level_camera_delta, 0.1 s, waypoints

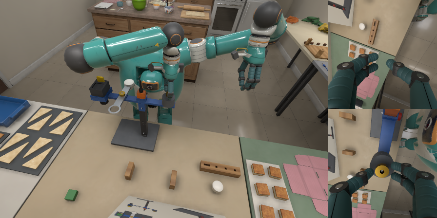R 40 445 512, 2 100 0, -4 0 100, 33, tips 0 -26 145, 12 24 146, -12 24 146. L 325 382 499, 2 98 -20, -7 21 98, 15, tips 0 16 145, 12 -16 147, -12 -16 147. Base. Camera 805, 3 73 68, 100 -4 0

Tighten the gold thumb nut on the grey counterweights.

R501500500499443501501t500500500i500500500m500501500 L500500500t500500500i500501499m500501499 B500500500
